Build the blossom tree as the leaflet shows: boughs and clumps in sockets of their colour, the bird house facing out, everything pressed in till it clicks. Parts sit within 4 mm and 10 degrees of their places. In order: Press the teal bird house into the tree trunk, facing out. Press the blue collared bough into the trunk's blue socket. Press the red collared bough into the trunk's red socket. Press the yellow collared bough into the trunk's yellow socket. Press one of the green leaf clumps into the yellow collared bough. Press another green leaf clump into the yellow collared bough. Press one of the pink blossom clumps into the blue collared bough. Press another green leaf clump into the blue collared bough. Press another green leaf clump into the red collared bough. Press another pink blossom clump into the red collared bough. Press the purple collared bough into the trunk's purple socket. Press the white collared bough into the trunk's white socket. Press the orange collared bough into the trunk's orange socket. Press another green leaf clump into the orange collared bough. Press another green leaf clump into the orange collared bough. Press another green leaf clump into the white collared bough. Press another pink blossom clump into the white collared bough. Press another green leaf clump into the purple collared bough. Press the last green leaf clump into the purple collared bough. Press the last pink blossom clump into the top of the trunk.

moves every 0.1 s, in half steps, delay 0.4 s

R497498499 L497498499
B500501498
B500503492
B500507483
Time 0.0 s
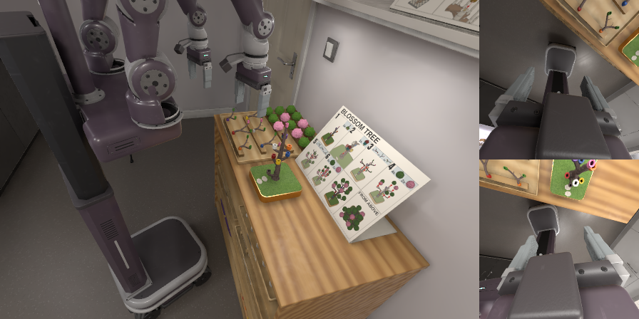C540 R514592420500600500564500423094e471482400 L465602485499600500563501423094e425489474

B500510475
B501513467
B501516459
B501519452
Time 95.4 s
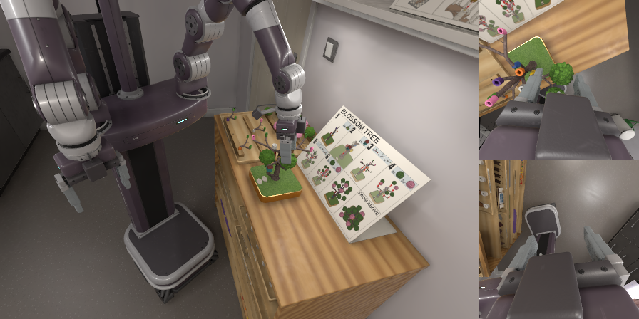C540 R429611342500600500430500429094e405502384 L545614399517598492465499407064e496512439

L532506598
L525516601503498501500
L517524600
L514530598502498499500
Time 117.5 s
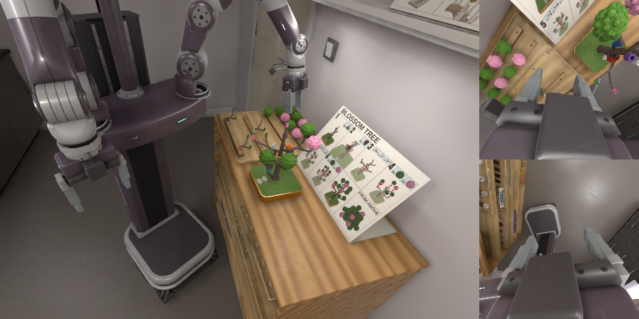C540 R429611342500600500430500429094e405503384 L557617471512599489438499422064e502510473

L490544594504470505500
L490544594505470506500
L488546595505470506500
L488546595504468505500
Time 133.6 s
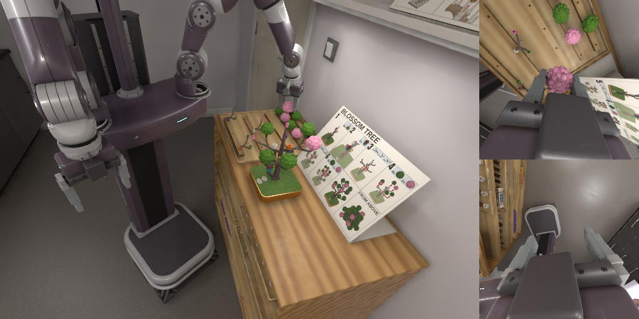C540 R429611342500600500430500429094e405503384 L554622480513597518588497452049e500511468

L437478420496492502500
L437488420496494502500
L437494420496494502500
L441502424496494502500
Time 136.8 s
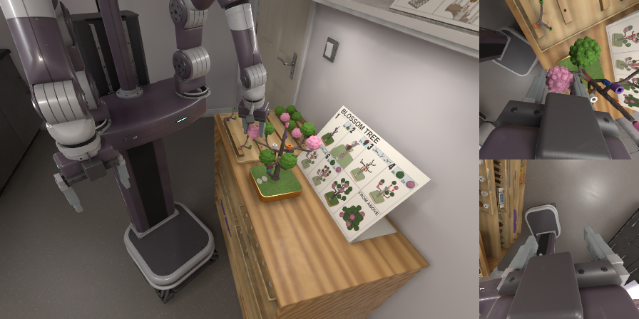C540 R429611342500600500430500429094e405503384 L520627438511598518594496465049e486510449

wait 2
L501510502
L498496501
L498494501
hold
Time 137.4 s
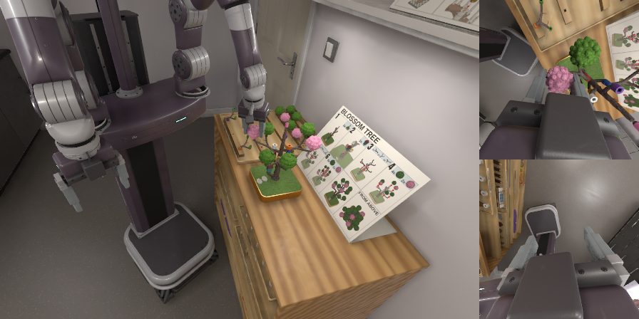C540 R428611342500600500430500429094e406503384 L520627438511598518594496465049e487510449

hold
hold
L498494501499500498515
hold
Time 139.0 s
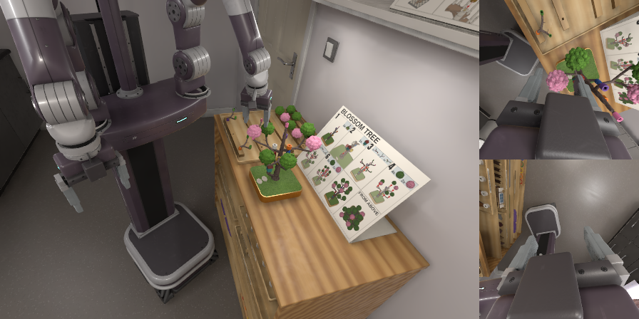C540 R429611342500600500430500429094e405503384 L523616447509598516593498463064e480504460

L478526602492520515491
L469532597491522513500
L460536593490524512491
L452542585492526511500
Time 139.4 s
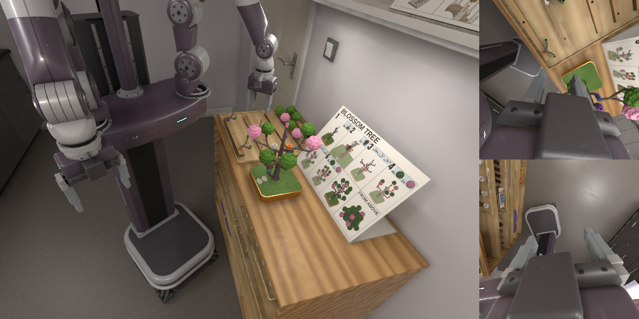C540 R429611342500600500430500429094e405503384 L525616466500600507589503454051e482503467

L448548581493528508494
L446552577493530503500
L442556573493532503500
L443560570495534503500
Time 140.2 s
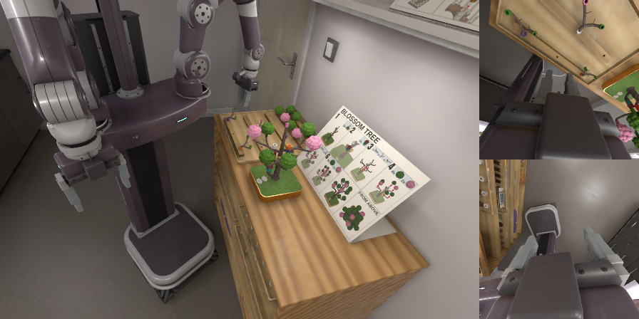C540 R429611342500600500430500429094e405503384 L506636506485599492560502420027e494516497

L469566555500526504500
L478552542503520505500
L487536528503514505500
L496518515
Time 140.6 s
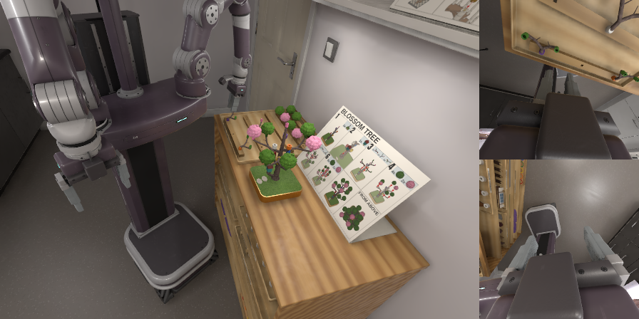C540 R429611342500600500430500429094e405503384 L495651520483598491539498408027e495529513

hold
hold
hold
hold
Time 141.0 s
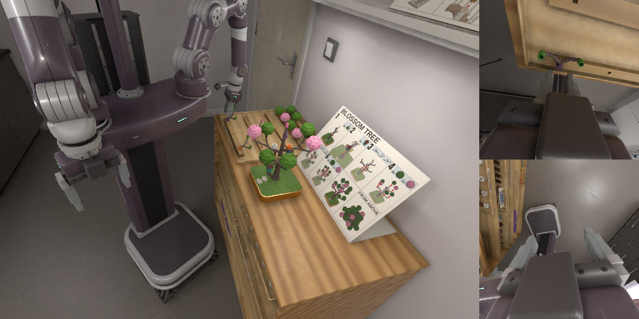C540 R429611343500600500430500429094e405503384 L492662529479598493526499404027e495537520

hold
hold
hold
hold
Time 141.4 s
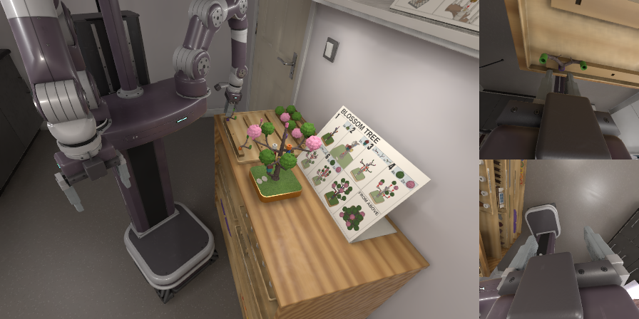C540 R429611342500600500430500429094e405503384 L492662529479598494526499403027e495537520

L500508496
L502516490500502500500
L503522492
L501524497
L500518500
L500512500
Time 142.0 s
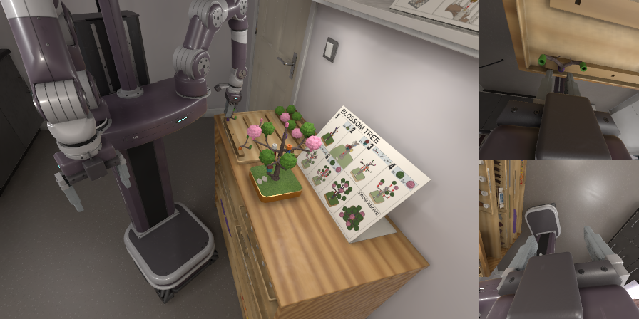C540 R429611342500600500430500429094e405503384 L492664528479598494526499403027e496539520

hold
L499500498
hold
L499498498502500499473
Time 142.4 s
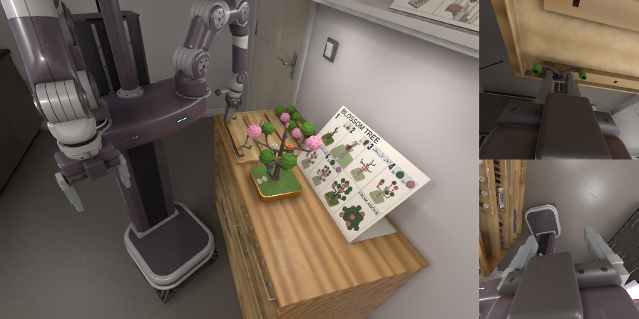C540 R429611343500600500430500429094e405503384 L492668528479598494525499403027e497543521

hold
hold
hold
L498498501
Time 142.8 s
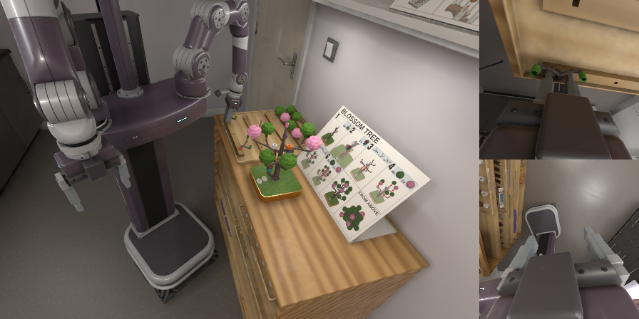C540 R429611342500600500430500429094e405503384 L492669528479598494525499403027e497544521

L498492501500500496500
L497484499503500492500
L497474499
L497468499
L499474498
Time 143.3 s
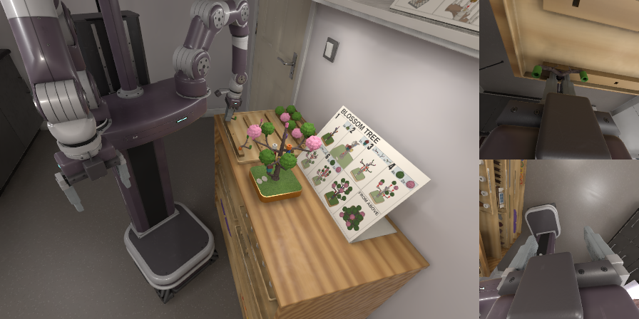C540 R429611342500600500430500429094e405503384 L492668528480598494525500403013e496543521

L499486498
L499494498
hold
hold
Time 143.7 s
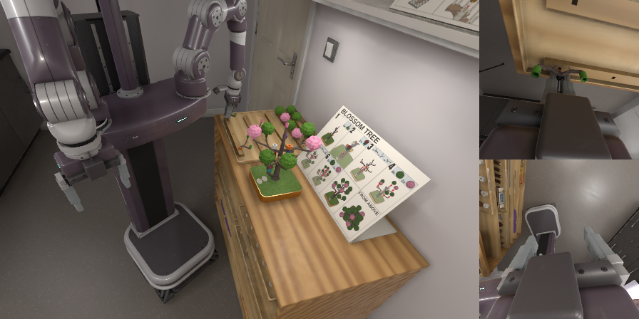C540 R429611342500600500430500429094e405503384 L492663528483598496525500403013e494537519

Re500502500 L508484485e508484494
L519468466499498498500
L534456446499492498500
L543450428499484498500
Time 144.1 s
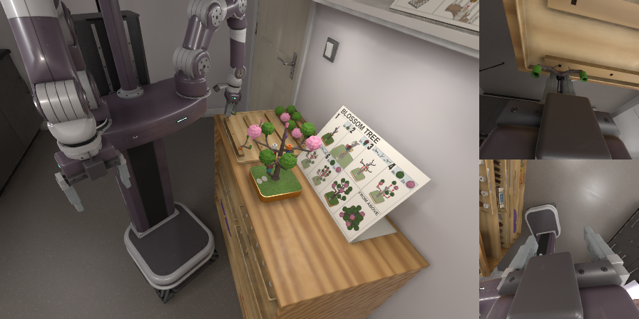C540 R429611342500600500430500429094e405503384 L492662528483598495525500403013e494537519

L548448421499480498500
L548450419497478499500
L546452420495476498500
L547452422495474498500
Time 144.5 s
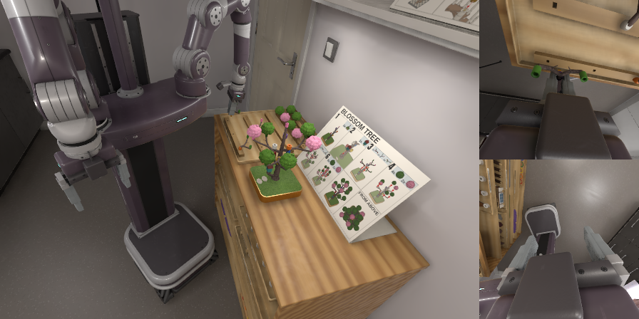C540 R429611343500600500430500429094e405503384 L499653517483599495531501405013e499528509

L550450420496472497500
L550450420496472497500
L550450420495472498500
L551450422496470500500
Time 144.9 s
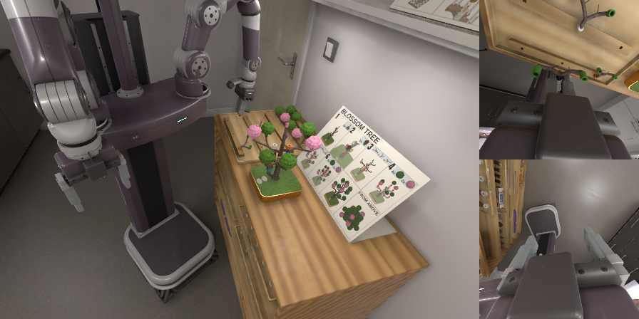C540 R429611342500600500430500429094e405503384 L509642500485599493548501412013e501518494

L551450422496470500500
L550450420495470498500
L549450418495470498500
L548452419497470499500
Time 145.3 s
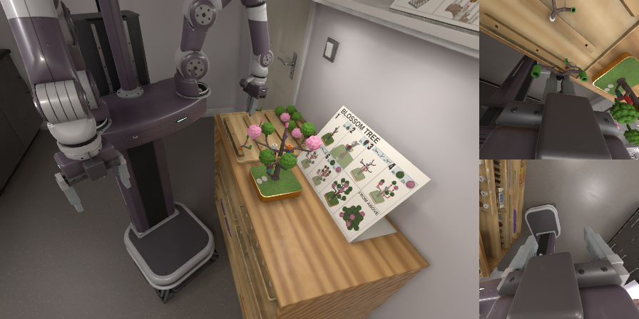C540 R429611342500600500430500429094e405503384 L520631483487599490566501425013e499511480

L546456420497472499500
L546460416496472500500
L544466412496474500500
L543470410497474499500
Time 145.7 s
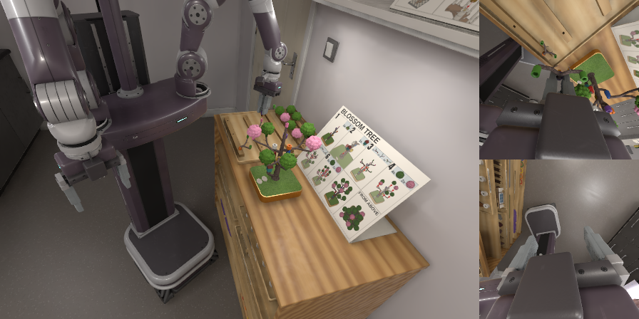C540 R429611342500600500430500429094e405503384 L530622468490599487579500439013e497508473

L539478415497478499500
L536486423497482499500
L528494442497488499500
L517498461
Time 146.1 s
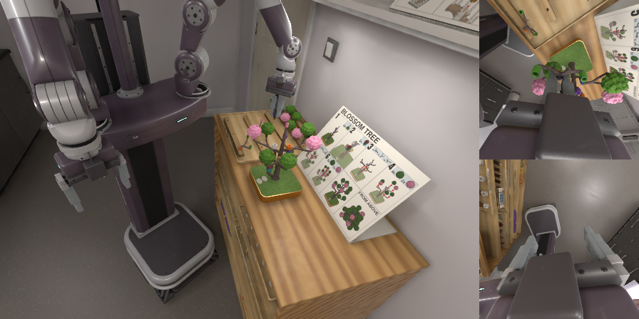C540 R429611342500600500430500429094e405503384 L541613446493599485591500459013e497506463

L507498481
L500498496
hold
hold
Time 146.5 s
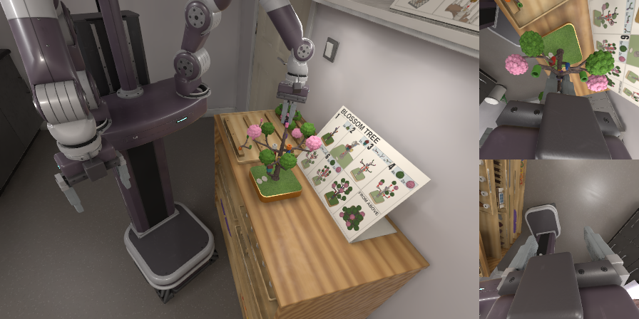C540 R429611342500600500430500429094e405503384 L547612433495599484595500467013e500509457

hold
hold
L499498503
hold
hold
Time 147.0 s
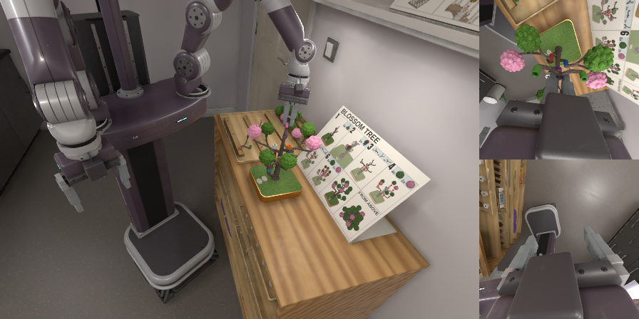C540 R429611342500600500430500429094e405503384 L547612432495599484595499468013e500509457

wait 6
L496502491
L493506481501498502500
L492510479499498503500
L491514482
L496516491
L497518499
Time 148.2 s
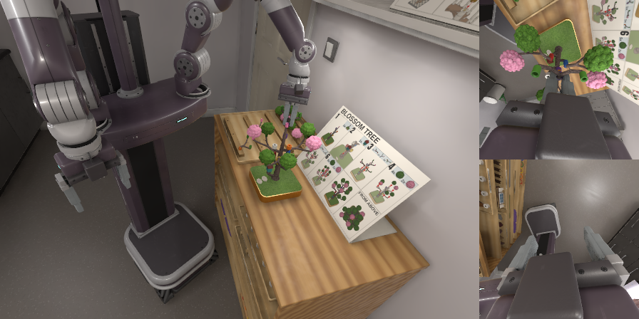C540 R429611342500600500430500429094e405503384 L547612432495599484595499468013e500509457

L498516501
L498514501500500500500
hold
L496506502
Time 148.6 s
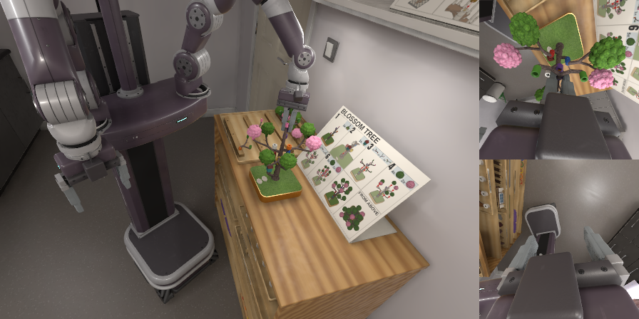C540 R429611342500600500430500429094e405503384 L546616428494598484595501468013e503511454

hold
hold
L498506501501500502510
L498506501501500502506
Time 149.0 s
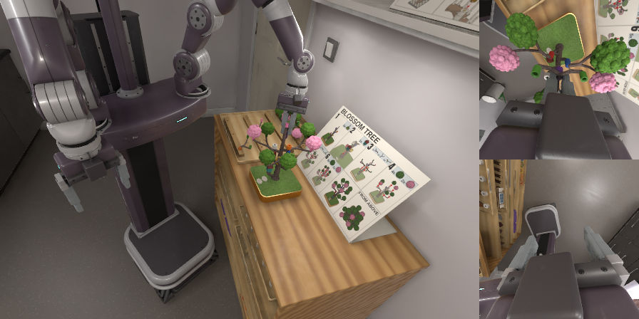C540 R429611342500600500430500429094e405503384 L546618428494598483595500468013e503512454

hold
hold
L496492502
L496482502499498498500
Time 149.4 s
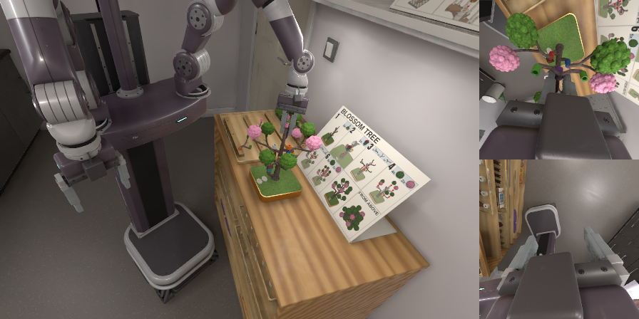C540 R429611342500600500430500429094e405503384 L546619428493598484595501468018e504512454

L496480502
L498486501500498500500
hold
hold
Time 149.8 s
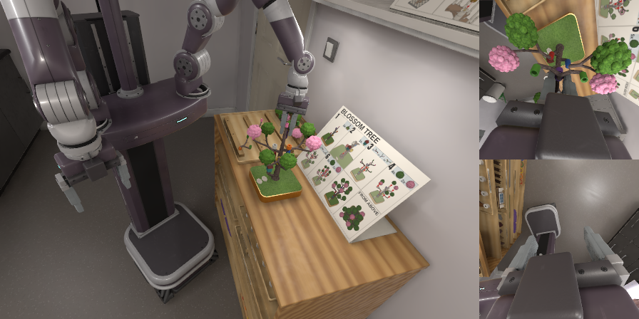C540 R429611342500600500430500429094e405503384 L546618428494598483595501469019e503511454

L498498501
L498498501500500500482
hold
hold
hold
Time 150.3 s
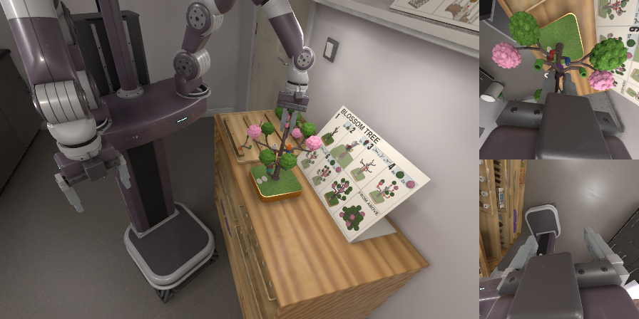C540 R429611342500600500430500429094e405503384 L546616428494598484595501470019e502511454

L499502503
L499510503
L498516501
L498522501
L498524501
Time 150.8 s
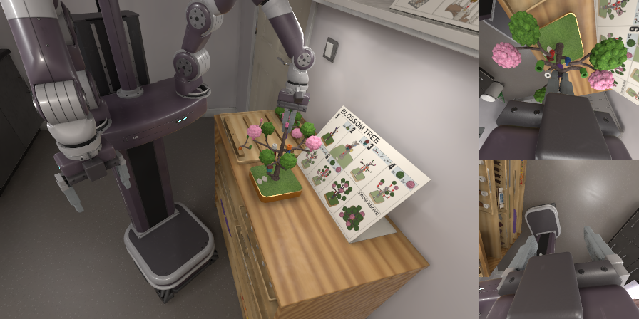C540 R429611342500600500430500429094e405503384 L546616428494598484595501470008e502511454

hold
hold
L498508501
L496496502
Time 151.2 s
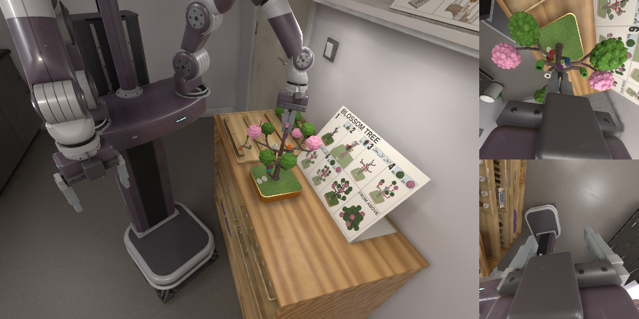C540 R428611342500600500430500429094e405503384 L546616428495599484595500470008e503511454

L496494502
hold
hold
hold
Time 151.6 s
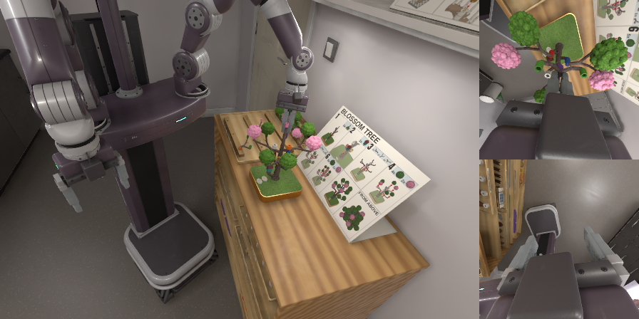C540 R429611342500600500430500429094e405503384 L546616428495599484595500470008e502511454

L496494502500500500514
hold
hold
hold
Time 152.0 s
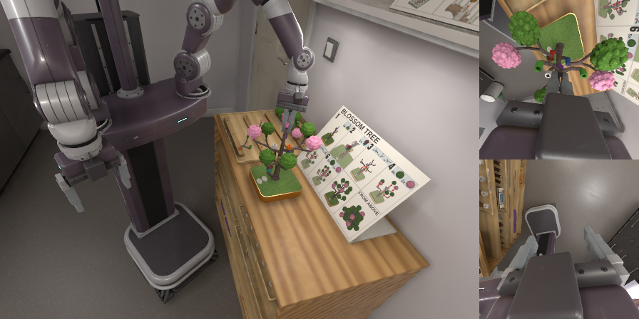C540 R429611342500600500430500429094e405503384 L546616428494598483595501470008e502511454

L500496500
L500480504
L499460512500502500500
L498440532500506500500
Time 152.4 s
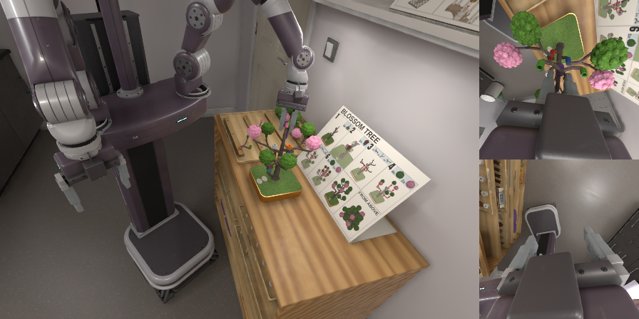C540 R429611342500600500430500429094e405503384 L545616428494598483595501470022e502510455

L497432557501510497500
L492460580500514496500
L485498594502518495500
L481530594503522492500
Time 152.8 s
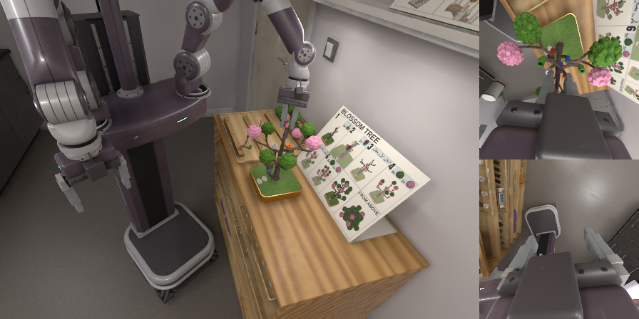C540 R429611342500600500430500429094e405503384 L546610430494598484595501469022e497507457

L477552586503524492503
L478564579504526494500
L476572574505528496500
L477576571505530496500
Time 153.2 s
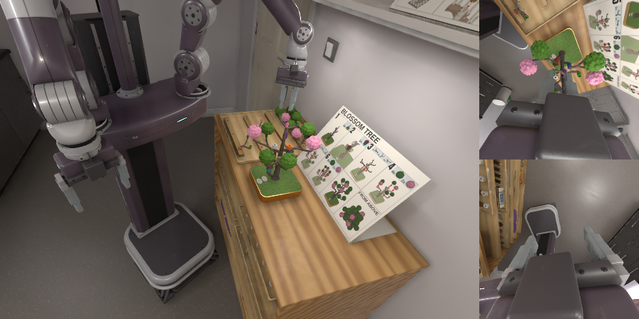C540 R429611342500600500430500429094e405503384 L544604447496599484591496458022e492504465

L477576571504530498500
L475576572504532503500
L475576572504534505503
L475576572503534507500
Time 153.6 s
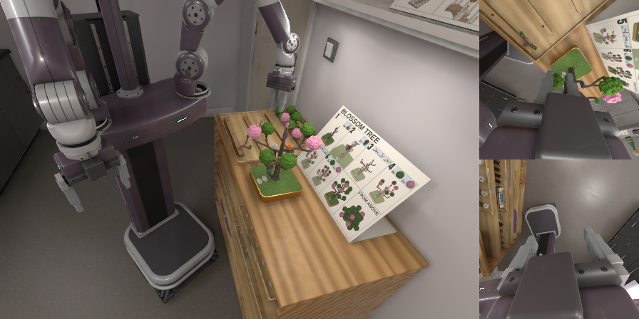C540 R429611342500600500430500429094e405503384 L540619464497599485580493440025e498508472

L475576572504534509500
L475572572503534507500
L473570573502534508500
L471568569502532508500
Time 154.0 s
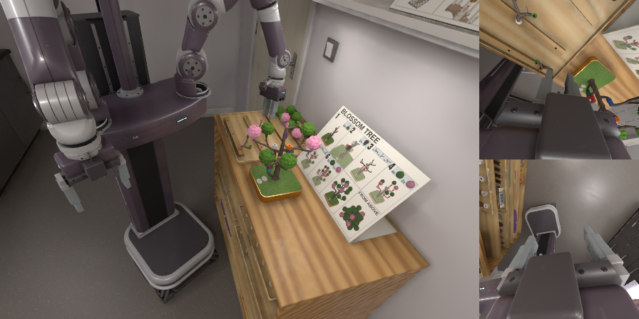C540 R429611342500600500430500429094e405503384 L535635480491599487562495422028e509518481

L472560562503530505500
L476546547504522503500
L484532530503514501500
L490516516
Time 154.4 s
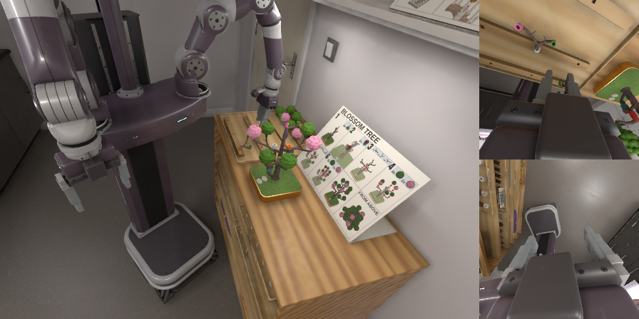C540 R429611342500600500430500429094e405503384 L530651495482598490541498409028e517532493

hold
hold
hold
hold
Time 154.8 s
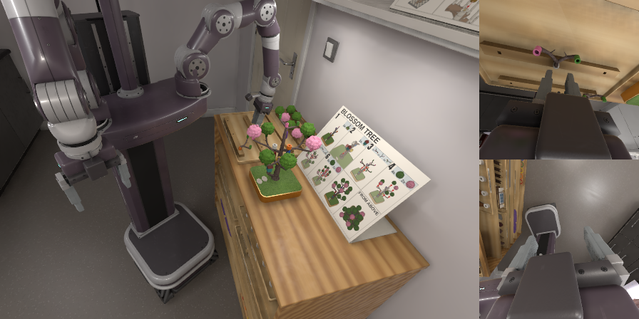C540 R429611342500600500430500429094e405503384 L526661504478597493527499404028e519538499

hold
L496498497
hold
hold
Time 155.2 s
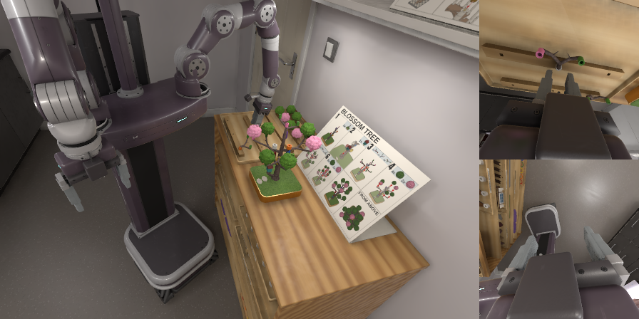C540 R429611342500600500430500429094e405503384 L526661505479597494527500404028e519538499

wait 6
L499510503500502500500
L500524504
L499528503500502500500
L499526503
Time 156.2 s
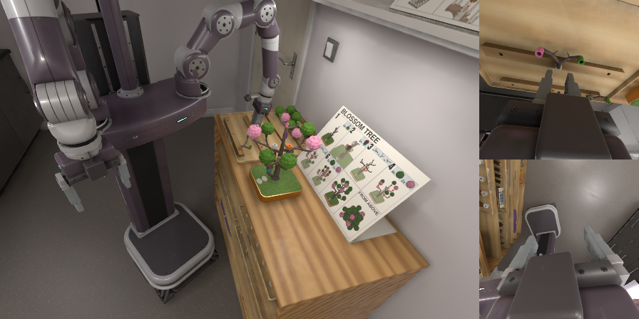C540 R429611342500600500430500429094e405503384 L526661505479597494527500404028e519538498

L498520501501500497500
L497514499
L497506499
hold
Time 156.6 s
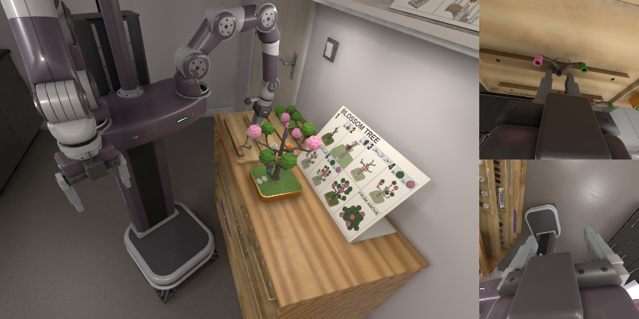C540 R429611342500600500430500429094e405503384 L526667505478597494525500403028e521543500

hold
L499498498500500500472
hold
hold
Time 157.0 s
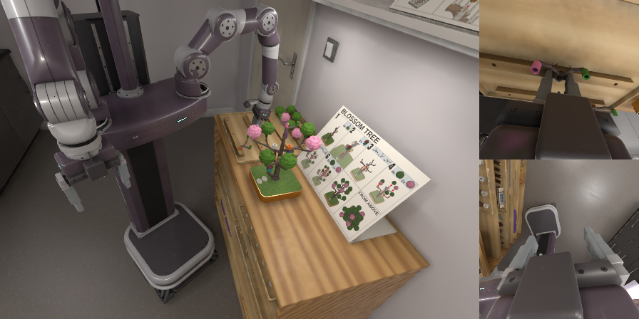C540 R429611342500600500430500429094e405503384 L526669505479598494525500403028e522545500

hold
L498494501501500497500
L498488501503500492500
L497478499503500492500
L497468499
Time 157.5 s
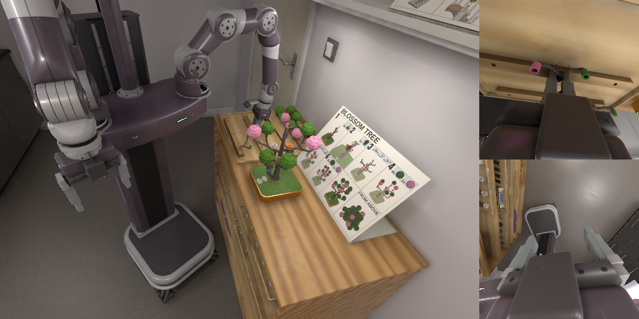C540 R429611342500600500430500429094e405503384 L526669505479598494525500403013e522545500

L497470499
L497480499
L497490499
hold
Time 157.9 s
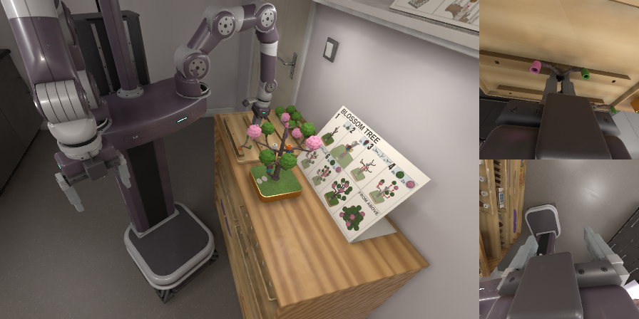C540 R429611342500600500430500429094e405503384 L526665505483599496525500403013e519540499

hold
L497476490502506499500
L498456483501518497500
L498468487495546498500
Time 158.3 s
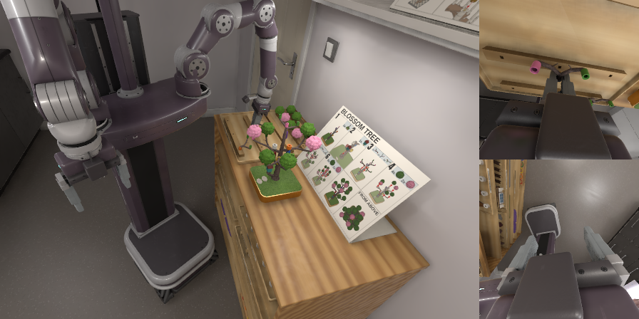C540 R429611342500600500430500429094e405503384 L526662505483598496525500403013e518538499

L497490495488574499500
L500498500486586498500
L501500502486588498500
L498500501486588498500
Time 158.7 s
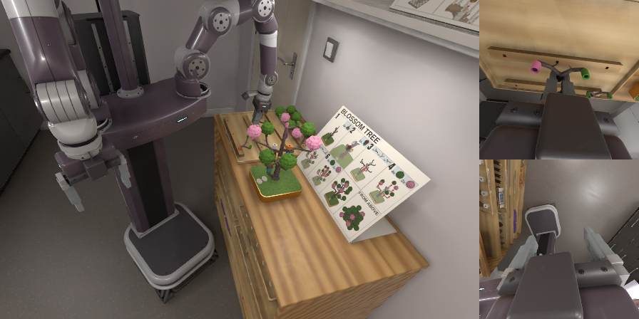C540 R429611342500600500430500429094e405503384 L526657503484599498514500401013e517534496

L497498499487588495500
L497498499487588495500
L497498499488588497500
L497498499488588497500
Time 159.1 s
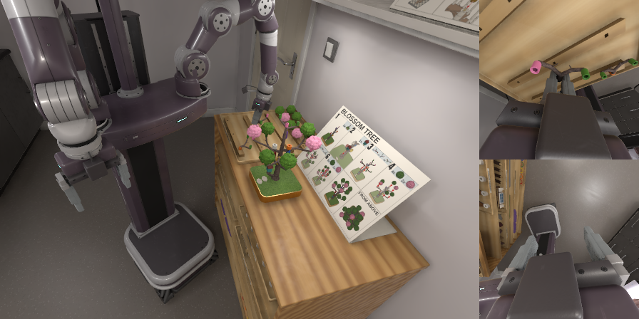C540 R429611342500600500430500429094e405503384 L526657503483599497443488419013e517533496

L499492494488586497500
L498462472492566497500
L496430446501544497500
L496420433503534496500
